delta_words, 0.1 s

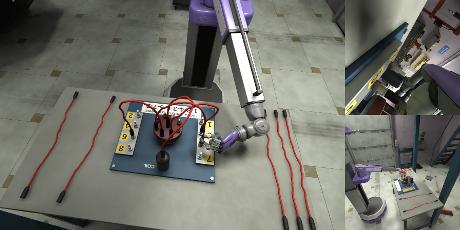R 146 743 397, -92 14 36, -36 2 -93, 7, tips 12 35 122, 22 59 122, 6 56 124, -8 29 65, -17 31 57. Base. Camera 823, 2 82 57, 100 -2 0

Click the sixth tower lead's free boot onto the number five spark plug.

R right 1 up 2 away 1 tipright 1 close 2t504497499i501507501m501509498r500502509l500500508 B500500500
